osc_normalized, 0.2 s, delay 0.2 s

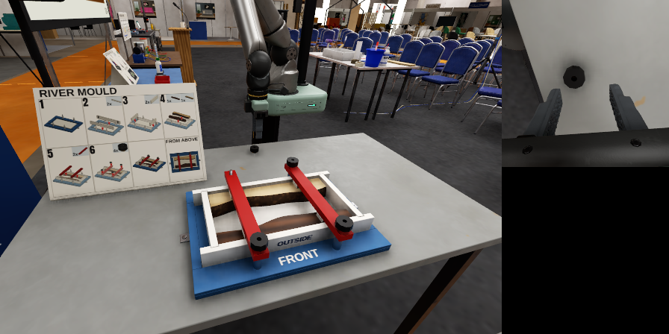R 334 -202 93, 0 2 -100, 100 -9 0, 52. Base. Camera 1081 -446 437, -81 24 -53, 27 96 3

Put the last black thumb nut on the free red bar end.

[-0.009, -0.004, -0.066, 0.000, -0.001, 0.012, 0.05, 0.000, 0.000, 0.000]
